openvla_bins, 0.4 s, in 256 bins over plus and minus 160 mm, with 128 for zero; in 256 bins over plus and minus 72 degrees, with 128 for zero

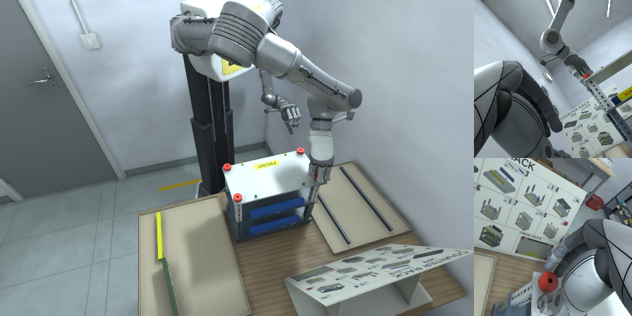R 259 54 780, 2 70 71, -13 71 -69, 33, tips 15 26 134, 26 75 135, 7 76 135, -11 44 71. L 257 -141 1135, 18 92 -34, -6 35 93, 19, tips 12 -8 134, 22 -42 120, 5 -43 116, -11 -41 115. Base. Camera 871, -2 -71 -71

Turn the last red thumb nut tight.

128 129 128 128 124 124 81 128 128 128 128 128 128 128 128 128 128 128 128 128 128 128 128 128 128 46 128 128 128 128 128 128 128 128 128 128 128 128 128 128 128
